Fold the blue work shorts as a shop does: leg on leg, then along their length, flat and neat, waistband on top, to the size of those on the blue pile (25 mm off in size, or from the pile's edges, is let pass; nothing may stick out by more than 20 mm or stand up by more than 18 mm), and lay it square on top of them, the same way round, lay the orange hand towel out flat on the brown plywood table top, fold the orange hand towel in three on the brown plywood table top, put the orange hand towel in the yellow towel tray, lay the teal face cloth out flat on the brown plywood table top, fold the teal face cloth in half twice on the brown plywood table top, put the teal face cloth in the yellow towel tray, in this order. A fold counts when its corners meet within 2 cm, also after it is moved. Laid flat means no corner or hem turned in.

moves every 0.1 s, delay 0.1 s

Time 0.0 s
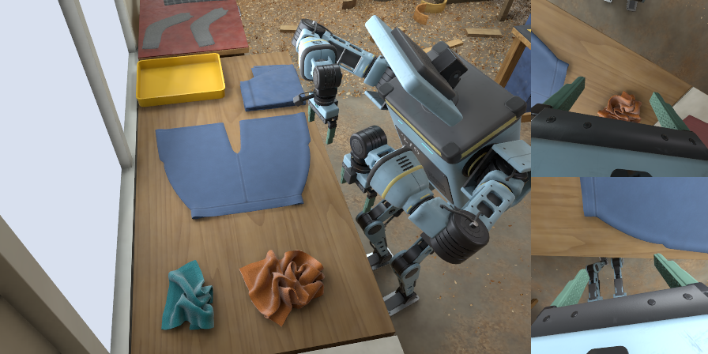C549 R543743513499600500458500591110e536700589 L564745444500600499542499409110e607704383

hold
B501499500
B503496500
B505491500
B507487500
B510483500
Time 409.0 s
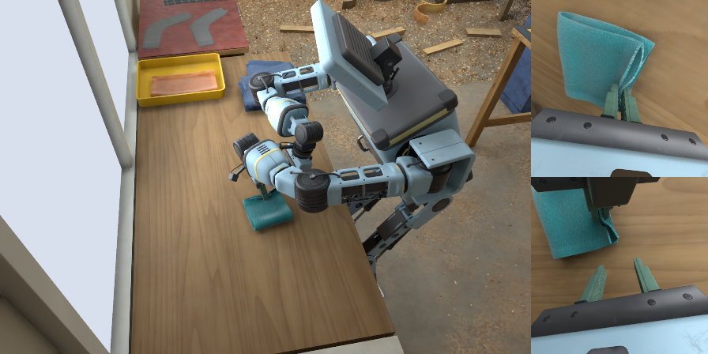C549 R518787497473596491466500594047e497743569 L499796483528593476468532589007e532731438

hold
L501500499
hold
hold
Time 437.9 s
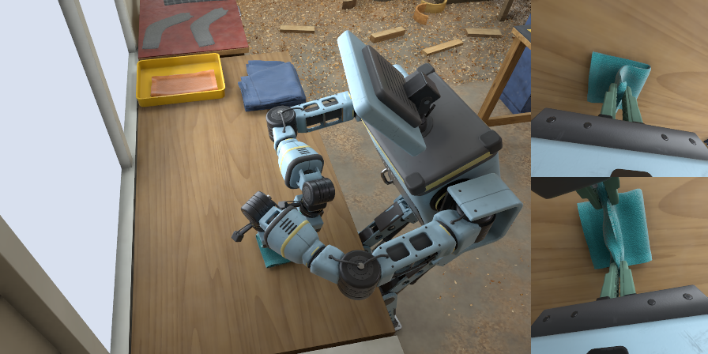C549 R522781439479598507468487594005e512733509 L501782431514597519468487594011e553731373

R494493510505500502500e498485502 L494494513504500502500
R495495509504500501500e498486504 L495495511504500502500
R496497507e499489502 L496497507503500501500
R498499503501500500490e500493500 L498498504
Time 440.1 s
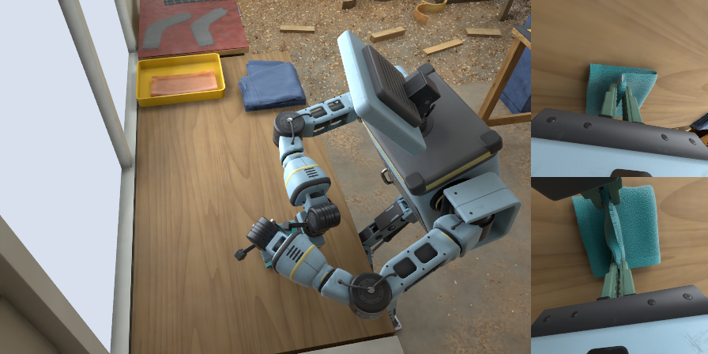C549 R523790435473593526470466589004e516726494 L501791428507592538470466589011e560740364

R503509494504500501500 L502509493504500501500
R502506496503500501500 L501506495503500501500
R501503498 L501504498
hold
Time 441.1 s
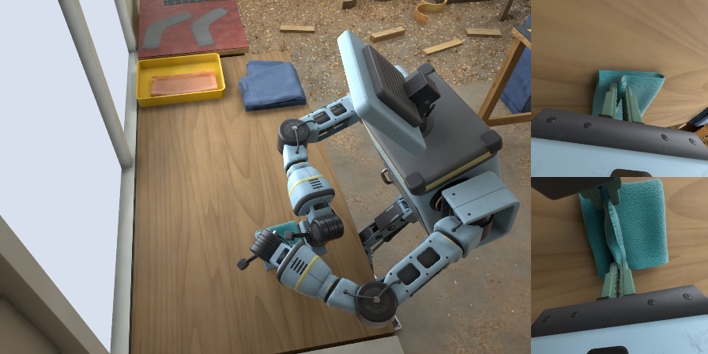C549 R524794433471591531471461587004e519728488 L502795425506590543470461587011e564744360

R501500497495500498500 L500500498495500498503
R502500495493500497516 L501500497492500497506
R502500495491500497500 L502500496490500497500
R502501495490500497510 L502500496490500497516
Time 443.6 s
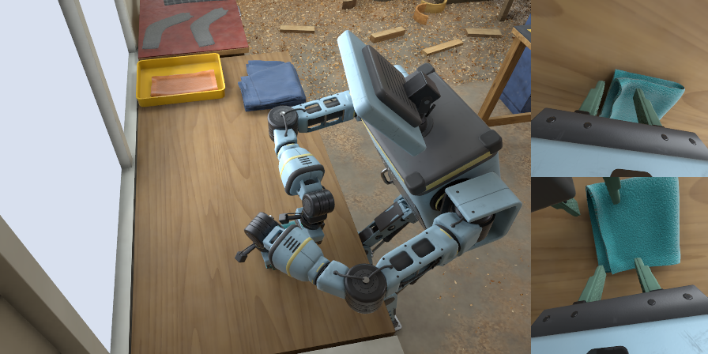C549 R524791432482598499468495595050e512730506 L504794420516598514468492594050e557736367

hold
hold
R501501497497499499500 L502500498498501500500
R501502494495499498500 L503500496497501499500
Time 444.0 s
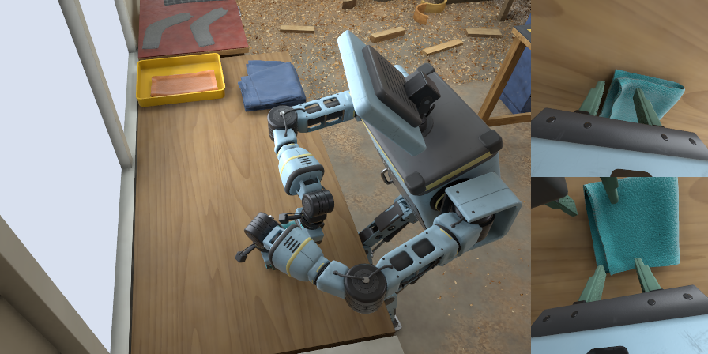C549 R524792432482598499468495595050e512730506 L504794420516598514468492594050e557736367

R501504494494500498500 L503500495496500499500
R502505494495500498500 L503499495496500499500
R502505495497500499500 L503499494496500499500
R502504496498500499500 L502500493497500499500
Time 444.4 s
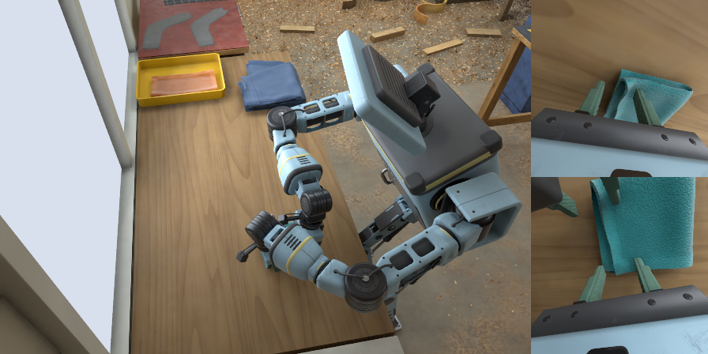C549 R525793430485598491467503595050e512733508 L506794418517598508468498595050e557735367

R502503496 L502501493
R501502495499500500500 L502502494
R502501495 L503503494
R502500496 L502503494
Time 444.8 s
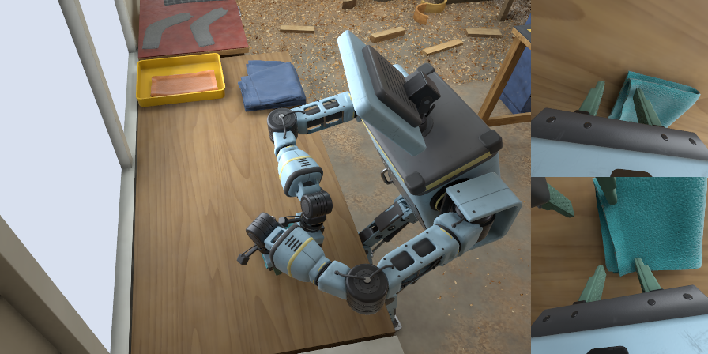C549 R526795428485598489468505594050e512734507 L506795415518598506468500595050e558735366

R501500496 L501504495
R501499497 L501504497
R501496498501500500500 L501499498
R501493499502500501500 L501493498
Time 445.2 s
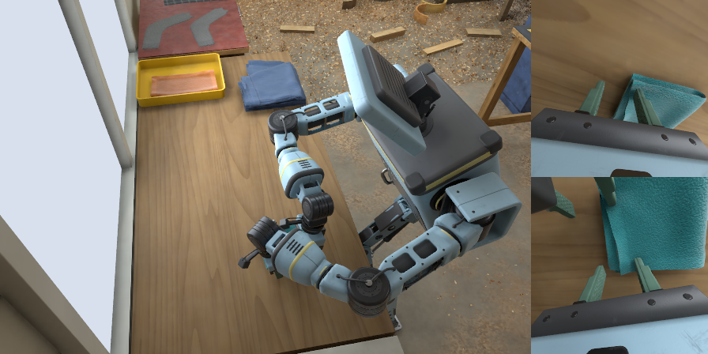C549 R526794426485598490468505594050e513734506 L507796413518598506468500595050e559736364

R500490499503500501500 L500488499
R500488499504500501500 L500485500
R500486500 L500484501
R500487500 L500486502
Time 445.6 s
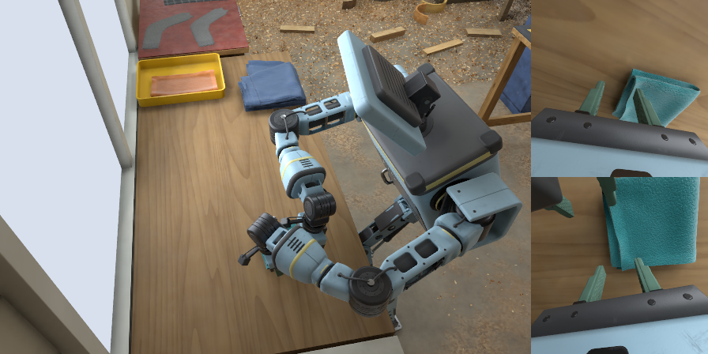C549 R526790426484599494468500595050e513731503 L507791413518598506468500595050e559734364

R500493501 L499491501
hold
L500500500
hold
R500500499500500500497
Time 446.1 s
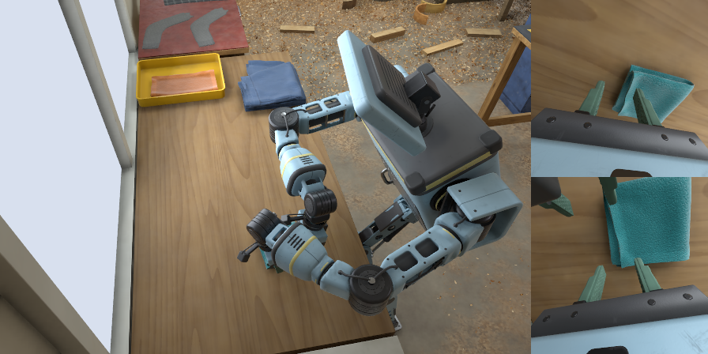C549 R527787426484599494468500595050e513729503 L507788413518598506468500595050e559732364

R500501499502500501497
R501503500505500502496
R502506501508500504500
R502508501511500504495
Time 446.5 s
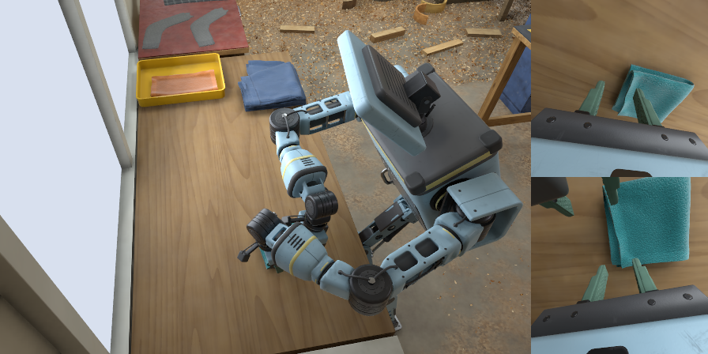C549 R527787426483598498468496595043e514729501 L507788413518598506468500595050e559732364

R501510501512500504500
R500511501511500504496
R501509502509500504500
R501506502507500503500
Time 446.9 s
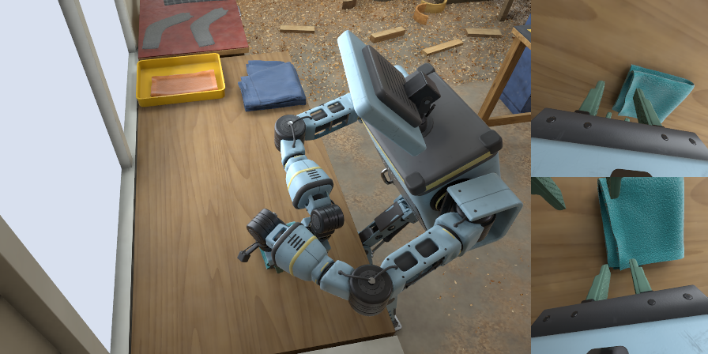C549 R527792426477596514468479593034e518728492 L507788413518598506468500595050e559732364

R500503501
hold
hold
hold
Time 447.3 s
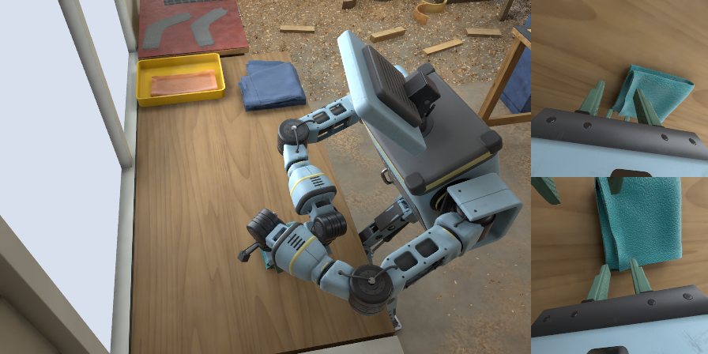C549 R527793427474595520469472591034e519729488 L507788413518598506468500595050e559732364

R500500501500500499495
R500500503500500499488
R500500503
R499500503500500500494
R498499503501500500500
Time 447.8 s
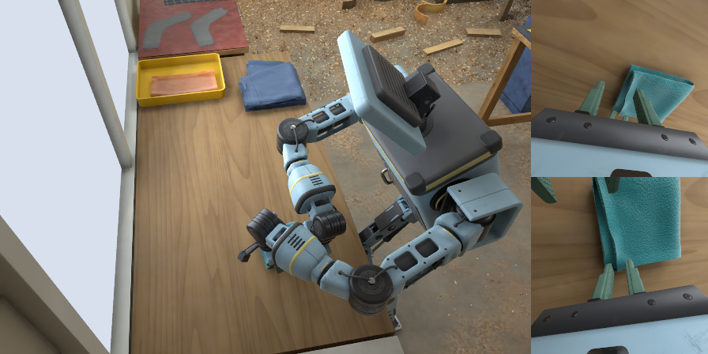C549 R527793428475595520469473591022e519729489 L507788413518598506468500595050e559732364

R498499503502500501494
R499499503502500501500
R499499503502500501497
R499499503502500501500
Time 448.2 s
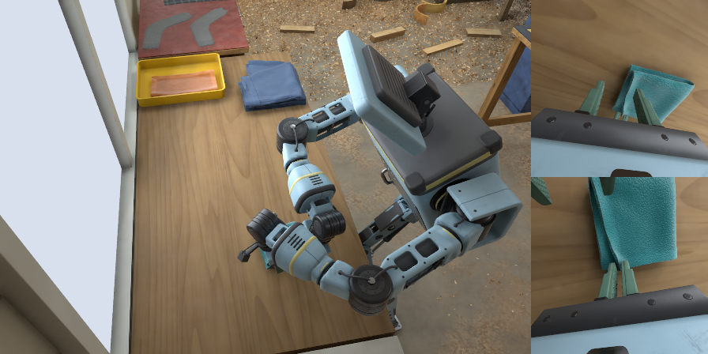C549 R527793429474594522469470590009e519728490 L507788413518598506468500595050e559732364

R499499503502500501500
R499499502502500500500
R500500501502500500500
R500500501
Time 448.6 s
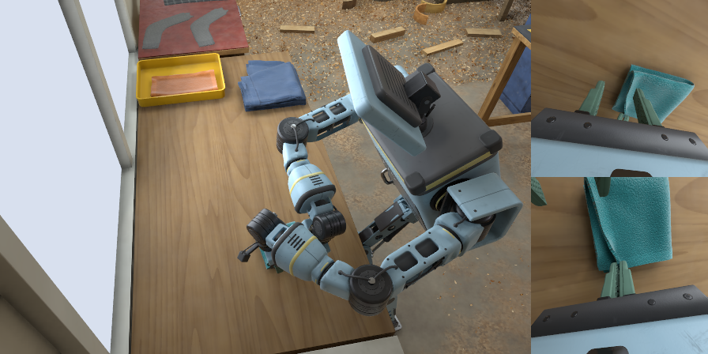C549 R526792430473593525469468589003e519728489 L507788413518598506468500595050e559732364

hold
R500500500
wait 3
R500500499501500501500
R500501499502500501500
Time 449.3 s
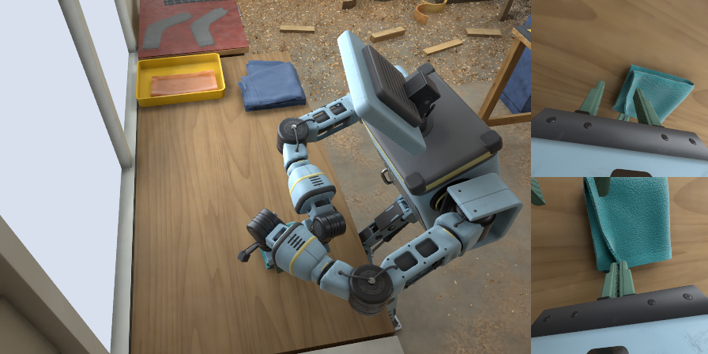C549 R526792431473593526469467589003e519728489 L507788413518598506468500595050e559732364

R500501498502500501500
R500501497502500501500
R499501497503500501500
R500501497503500501500
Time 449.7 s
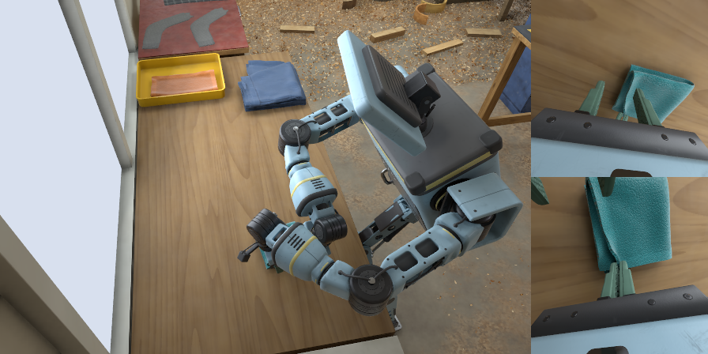C549 R526793430472592528470464588003e520728486 L507788413518598506468500595050e559732364

R500502496502500501500
R500502496502500501500
hold
R500501498
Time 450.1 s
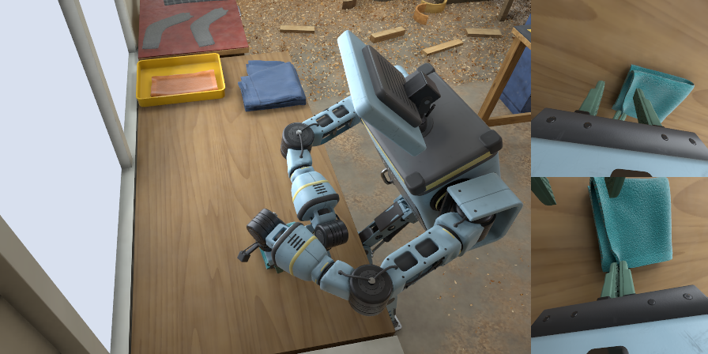C549 R526793428471590532471460587004e522728483 L507788413518598506468500595050e559732364

hold
hold
hold
R501500498497500499508
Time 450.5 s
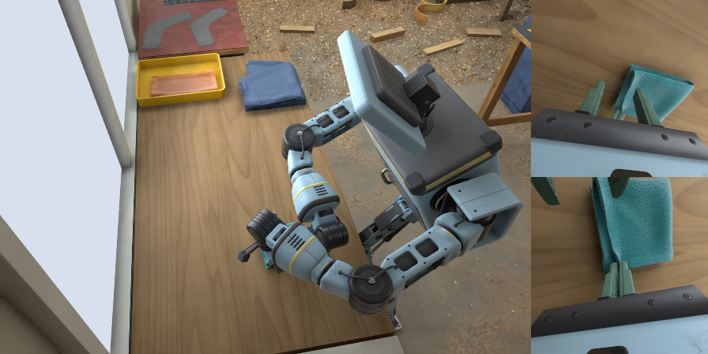C549 R526794428470590532471459587004e523728483 L507788413518598506468500595050e559732364

R502499497493500498515
R502499497491500497500
R502500496489500496510
R502500494488500495500
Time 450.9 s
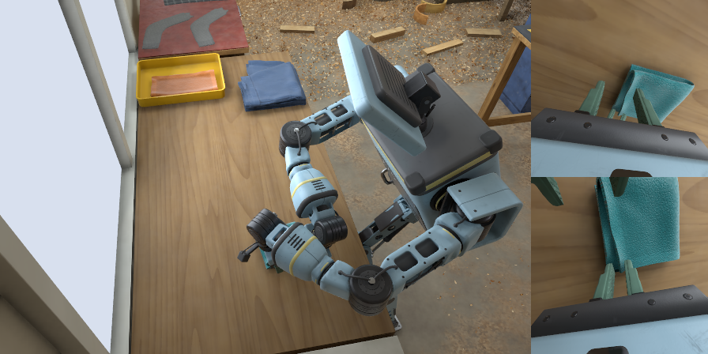C549 R527793426474594523469470590025e521728486 L507788413518598506468500595050e559732364

R502500493488500495509
R503500492488500496500
R504500491489500496508
R504500491491500497500
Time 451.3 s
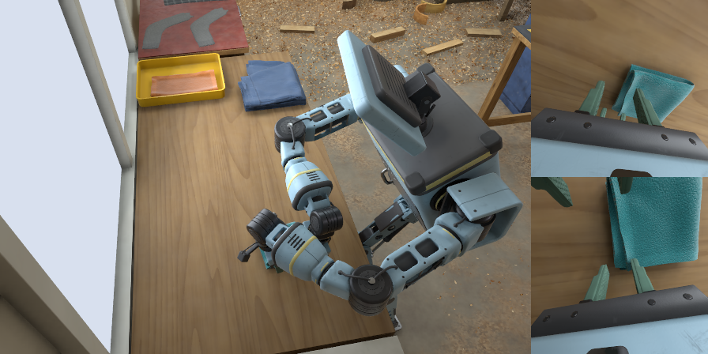C549 R528793423480598505468489594044e517730493 L507788413518598506468500595050e559732364

R504501492493500498504
R503503493495500498500
R503505495497500499500
R501505498
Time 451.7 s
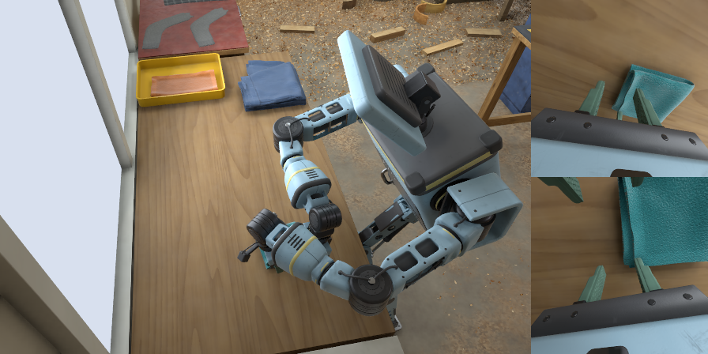C549 R529794420483598496468499595050e516732495 L507788413518598506468500595050e559732364

R501505499
hold
hold
R500497500
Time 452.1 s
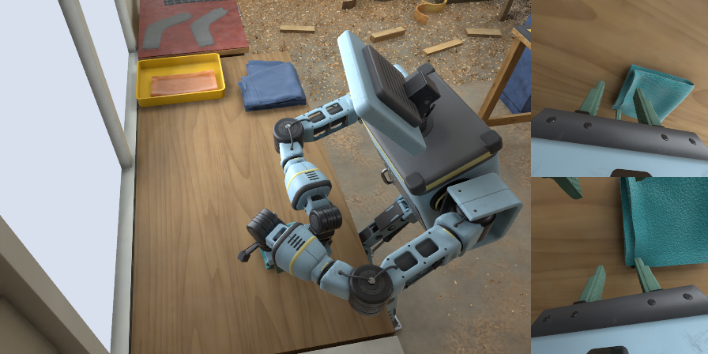C549 R530796419483598495468499595050e516733495 L507788413518598506468500595050e559732364

R500492500
R500488501
R499485502
R499483503
